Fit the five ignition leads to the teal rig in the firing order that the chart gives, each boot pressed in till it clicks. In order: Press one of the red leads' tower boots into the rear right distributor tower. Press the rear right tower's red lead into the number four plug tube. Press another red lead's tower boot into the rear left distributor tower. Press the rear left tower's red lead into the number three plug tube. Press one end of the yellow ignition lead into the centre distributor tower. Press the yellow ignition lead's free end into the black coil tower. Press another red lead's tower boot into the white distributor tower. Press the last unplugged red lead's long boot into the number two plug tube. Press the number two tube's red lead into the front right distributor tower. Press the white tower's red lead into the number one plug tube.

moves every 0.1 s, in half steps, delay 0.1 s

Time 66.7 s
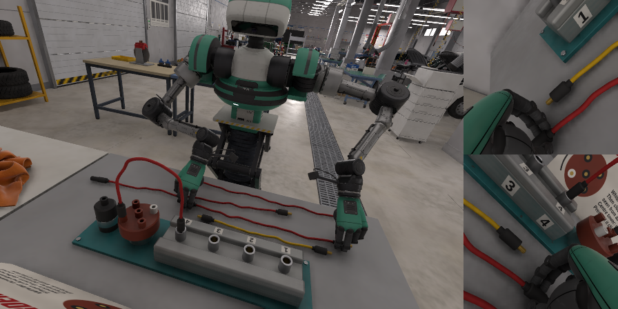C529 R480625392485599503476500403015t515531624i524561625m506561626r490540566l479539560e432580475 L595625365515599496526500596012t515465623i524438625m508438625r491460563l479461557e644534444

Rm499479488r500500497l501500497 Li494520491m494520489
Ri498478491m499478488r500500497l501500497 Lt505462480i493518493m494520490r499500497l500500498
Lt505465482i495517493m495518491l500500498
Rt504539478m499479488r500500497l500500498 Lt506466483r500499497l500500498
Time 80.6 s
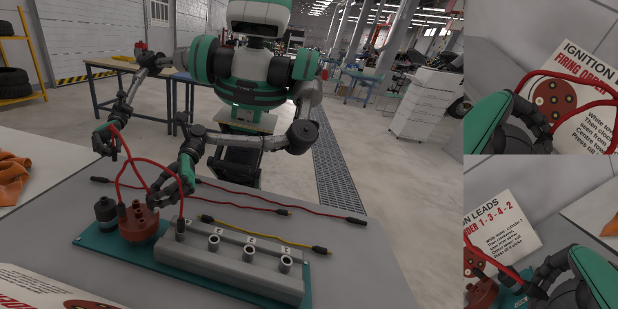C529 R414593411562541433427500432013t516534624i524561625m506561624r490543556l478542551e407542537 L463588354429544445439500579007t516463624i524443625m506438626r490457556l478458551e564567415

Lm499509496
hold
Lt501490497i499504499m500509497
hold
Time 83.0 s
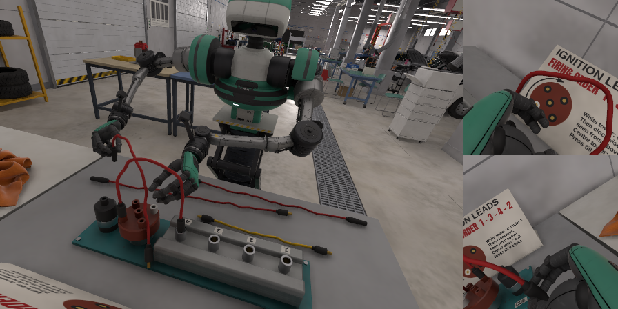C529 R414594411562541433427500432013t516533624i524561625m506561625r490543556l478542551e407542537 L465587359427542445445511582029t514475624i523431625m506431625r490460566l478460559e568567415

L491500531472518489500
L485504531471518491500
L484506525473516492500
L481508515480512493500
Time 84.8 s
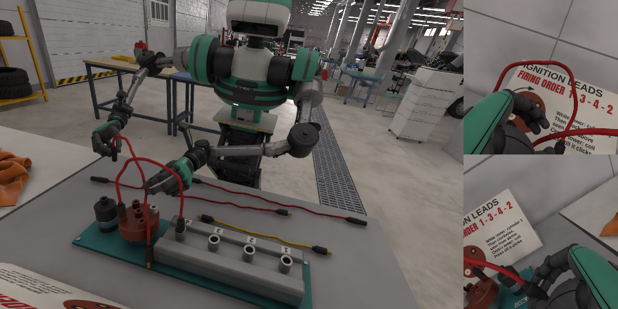C529 R414593411562541433427500432013t516533624i524561625m506561625r490543556l478542551e407542537 L457589365422534448461540583022t515471624i523434625m506434625r490460566l479461560e567570417

Lt500496500i500505500m500504500
Lt500496500i500505500m500505500
Lt500496500i500505500m500505500
Lt500496500i500505500m500505500
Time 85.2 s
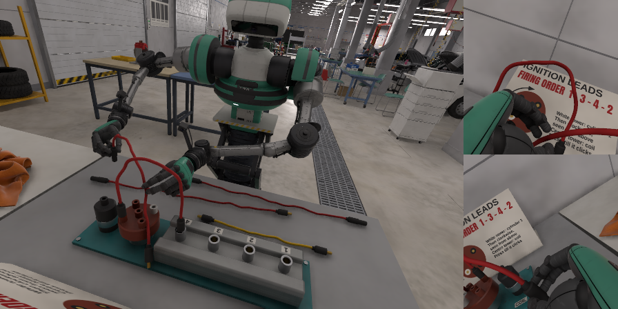C529 R414594411562541433427500432013t516533624i524561625m506561625r490543556l478542551e407542537 L457589365422534448461540583011t515466624i523440625m506439625r490460566l479461560e567570417

Lt499496500i500505500m500505500
Lt499495500i500506500m500506500
Lt499494499i500506499m500506499
Lt500492499i500507499m500507499
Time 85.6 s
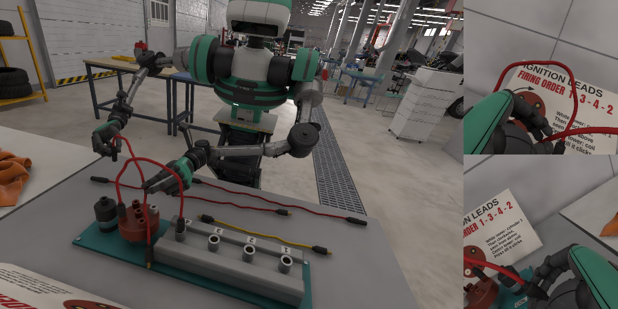C529 R414593411562541433427500432013t516533624i524561625m506561625r490543556l478542551e407542537 L457589365422534448461540583004t515464625i524446626m506443627r490460566l479461560e567570417

Lt499495498i500507498m500508498
Li499503499m500508498
Lt499490497i498504498m500505497
Lt500484496i497505498m499506496r500499498l500500498
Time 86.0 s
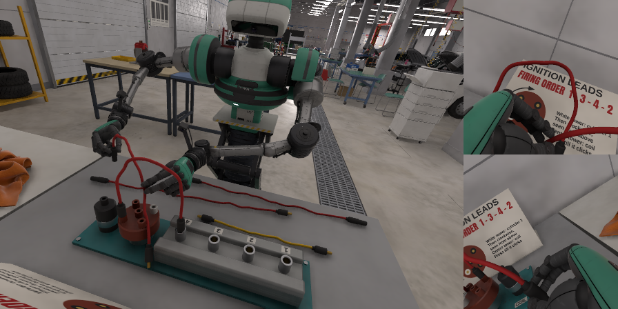C529 R414593411562541433427500432013t516533624i524561625m506561625r490543556l478542551e407542537 L457589365422534448461540583003t516466626i525449626m507447627r490460566l479461560e567570417

Lt501481494i497508497m499507495r500500497l501500497
Lt500482495r500500497
Lr500500497l501499497
Lr500500497
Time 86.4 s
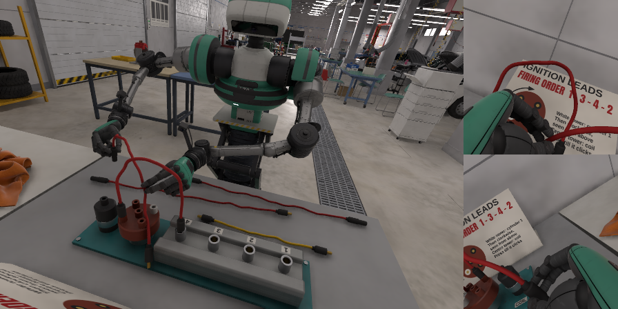C529 R414593411562541433427500432013t516533624i524561625m506561625r490543556l478542551e407542537 L457589365422534448461540583002t516464626i524447626m507446626r490460563l479461557e567570417

Rt502527489i497486495 Lr500500497l500500498
Lr500500497l500500498
Lt502475490i497513495m499512494l500500498
Lt504461481i494520491m498519489r500499498l500499499
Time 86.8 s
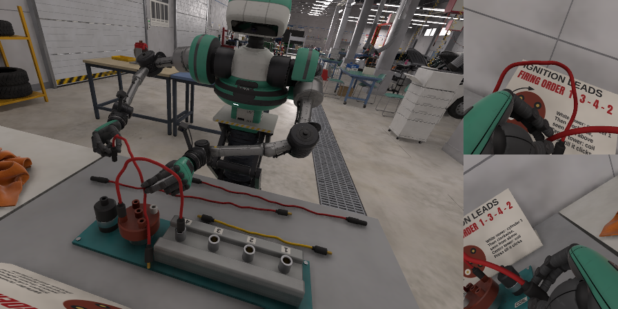C529 R414593411562541433427500432013t515534624i523561625m506561625r490543556l478542551e407542537 L457589365422534448461540583002t516464626i524447626m507446626r490460560l479461554e567570417

R502498500 L500496500t506452471i492525487m497524485l500499499
R505498497 L502490501t506451470l500499499
R513498493500500498500 L504478501502500500500i491525487r500499498l500499498
R520498489498500499500 L508464500506500500500e511484487
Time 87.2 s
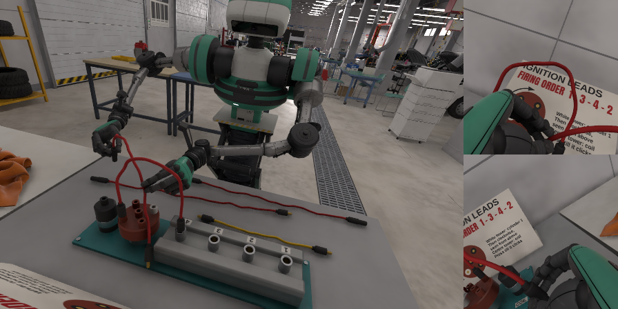C529 R415593411562541433427500432013t515534624i523561625m506561625r490543556l478542551e407543537 L457589365422534448461540583000t516463626i525447626m506448626r490459558l478459553e568570417

R527496485498500499500 L511450501508498500500l500499499e514480484
R534494481498500499500 L513442503508498500500i491526487m498522485r499499499e516480483
R540492479 L516438506510498499500e517482485
R543490481 L519434510513498501500t506451470r500499499e519480487
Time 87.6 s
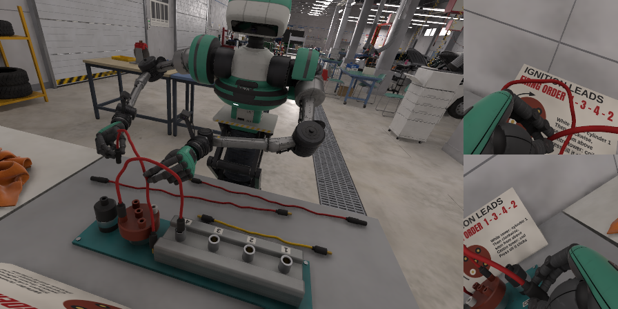C529 R420593408563539432427500432013t515534624i523561625m506561625r490543556l478542551e409550537 L460580365423537448461536585000t516463626i525447626m506449626r490458556l478458551e571567414

R544488485 L522436513513498501500e519480487
R543486489 L525438516515498502500r500499500e520482489
R539486490503498503500e511524495 L530444519517498502500e520484491
R533486494503496505500e500508492 L533452525515500500500e525486492
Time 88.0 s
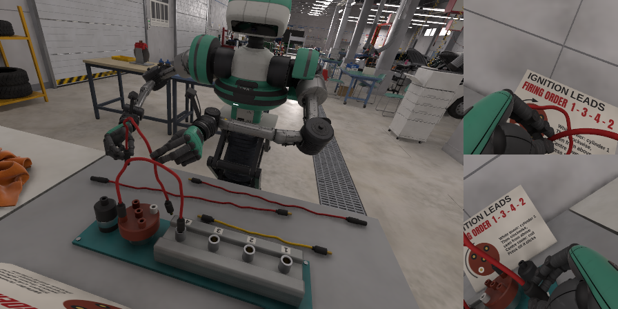C529 R428591404562539432426500432013t515534624i523561625m506561625r490543556l478542551e414560537 L464567368423541451459527587000t516463626i525448626m506450625r490457556l478458551e575563412

R528492497505494505500 L537464530514502498500e530490495
R525496500505492505500 L540478537514504498500e537496499
R519494501505490505500 L541484541512506499500e540498502
R516498504505490505500 L541494539512506499500e538500503
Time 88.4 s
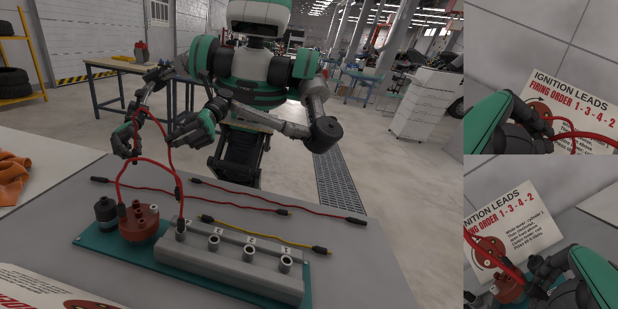C529 R434589403564543436429500429013t515534624i523561625m506561625r490543556l478542551e413559535 L472559374423546456460518590000t516463626i525448626m506450625r490457556l478458551e581560411

R511498503503492503500 L533494531510504499500
R507498502502494501500 L522496521506502499500
R502498501502496501500 L514498513504502499500
hold
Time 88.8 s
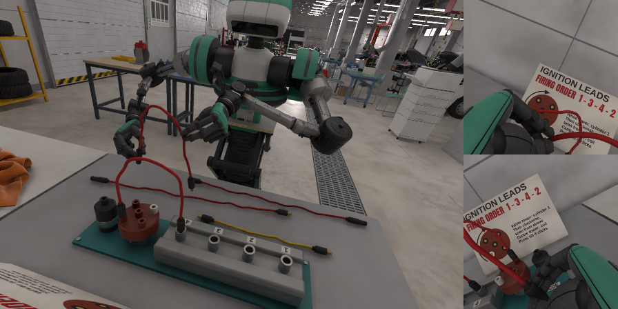C529 R437589404566546441433500425013t515534624i523561625m506561625r490543556l478542551e409554534 L479558381422549462463513592000t516463626i525448626m506450625r490457556l478458551e587561411

hold
hold
hold
hold
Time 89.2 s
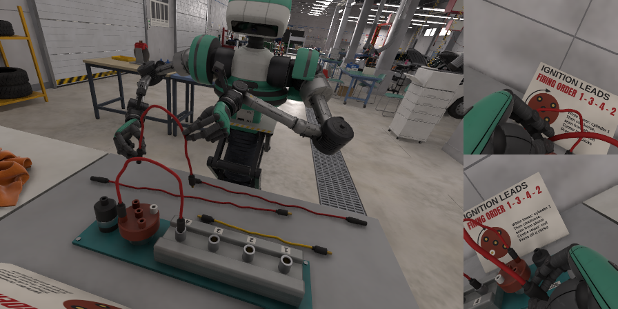C529 R437589404566547442434500425013t515534624i523561625m506561625r490543556l478542551e409553533 L480558381422550463463512592000t516463626i525448626m506451625r490457556l478458551e588561411

hold
hold
hold
hold
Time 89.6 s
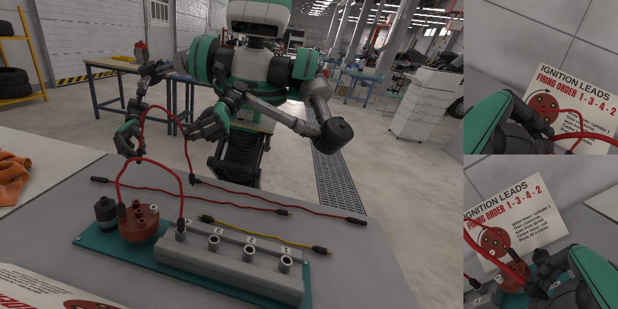C529 R437589404566547442434500425013t515534624i523561625m506561625r490543556l478542551e409553533 L480558381422550463463512592000t516463626i525448626m506451625r490457556l478458551e588561411

hold
hold
hold
hold
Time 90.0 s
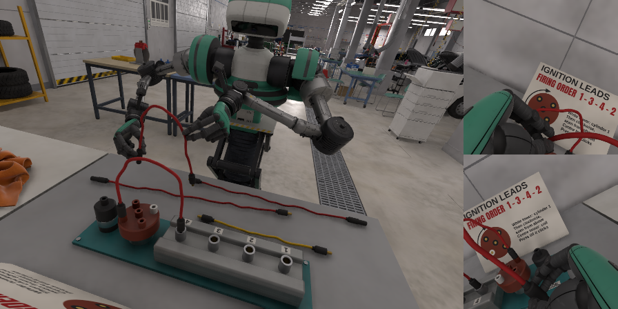C529 R437589404566547442434500425013t515534624i523561625m506561625r490543556l478542551e409553533 L479558381422550463463512592000t516463626i525448626m506451625r490457556l478458551e588561411

hold
hold
R506500499500498502500 L508502500500502498500
R512500497500494502500 L518506499501504498500
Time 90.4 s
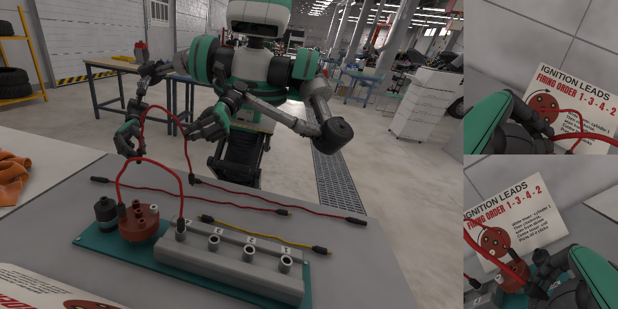C529 R437589404566547442434500425013t515534624i523561625m506561625r490543556l478542551e409553533 L479558381422550463463512592000t516463626i525448626m506451625r490457556l478458551e588561411

R523500494501490504500 L536510497503506495500
R531502490503486505500 L553516497506510492500e567486512
R538504488504482507500 L565520496508512490500e585478517
R542504487504480507500t503528488i498485494m500486493 L573522496508514490500e593474526
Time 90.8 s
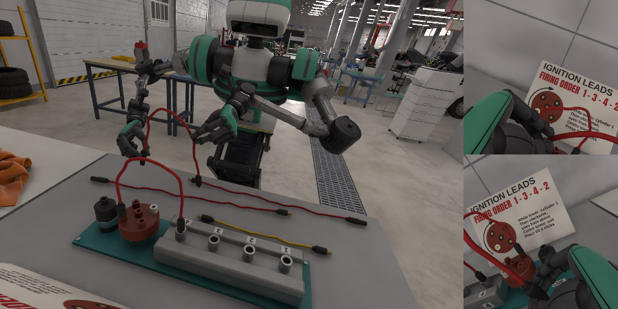C529 R441590403569549447439499421013t515534624i523561625m506561625r490543556l478542551e406550529 L486560381422553467468511594000t516463626i525448626m506451625r490457556l478458551e597560413

R545504489504480507500t503526490i498486495m500487494 L575524495508516490500e597470533
R543506489506480507500t503530487i498484494m499485492 L575526495507516488500e594466538
R543506489506478509500t504534484i497483493m498483491 L575524495507516488500e589460543
R542506487504478509500t505537481i497481492m499482490 L575528495507516488500e580456548
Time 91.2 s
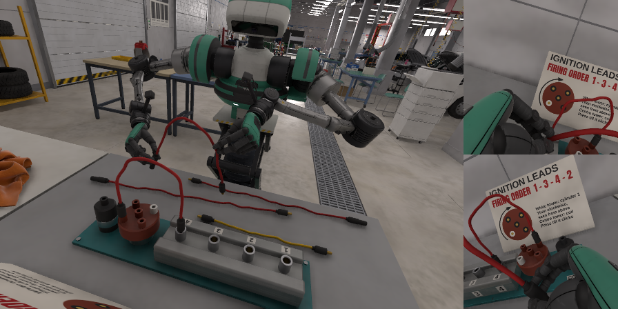C529 R450591401573554458451499413013t515534624i523561625m506561625r490543556l478542551e403546521 L501565380424561478479508597000t516463626i525448626m506451625r490457556l478458551e616554419

R544508485505478511500t504534484i498482493m500483492 L572532492509518485500
R541510483505478513500t504531486i498484494m500485493 L568536491508520483500
R539512482506478517500t504530487i497486494m498486493 L561542487508520482500
R532516481505480519500t504528488i497487495m498486493 L552548487507522480500
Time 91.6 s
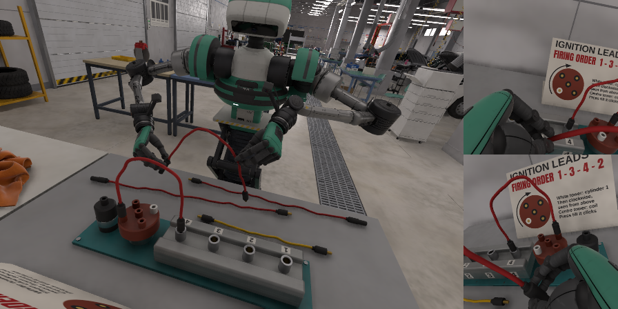C529 R459593399574561472465500406013t514533624i524560625m507561625r490543556l478542551e403551513 L516572380428569491492505600000t516463626i525448626m506451625r490457556l478458551e632545429

R517520485505482521500t504526490i499488496m498487494 L535548491507520478500
R497524488506486523500 L516546498505518478500
R472526495507490527500 L487542505502514477500
R450530498505494530500t503525490m499488494 L464540511500512477500
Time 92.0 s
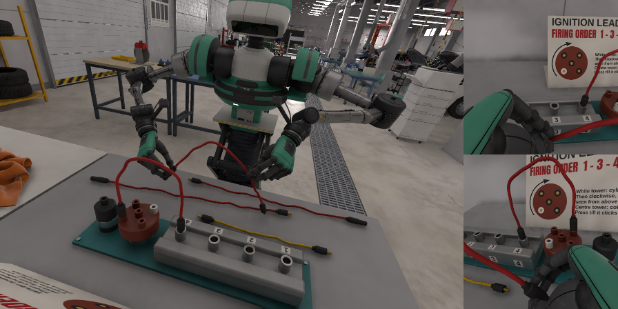C529 R462598396567573484477500403013t515533624i524561625m506561625r490543556l478542551e405557506 L525583378439579503506501600000t516463626i525448626m506451625r490457556l478458551e635541432

R439534503506496531500 L448538515498510478500
R433534503506498531500t504525490 L442538517498508476500e440530451
R433532505506498533500t504527489m499487494 L443542519496506476500e432528451
R435532504507498535500t505531486i497485494m499485492 L445542518496504476500
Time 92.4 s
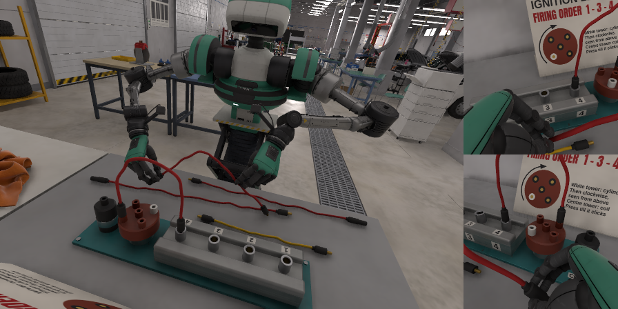C529 R450605396550586490481500402013t514533624i524561625m506561625r490543556l478542551e405555505 L516592381453588507514500599000t516463626i525448626m506451625r490457556l478458551e626548424

R437532506507498535500t506535483i497483493m500483491 L449550517496502478500
R437528504506500538500t506536482i497482493m500482491 L449550517496502478500
R437528506506500538500t506537482 L451554517496502478500
R439528505506500538500t506536482 L453554516496502478500
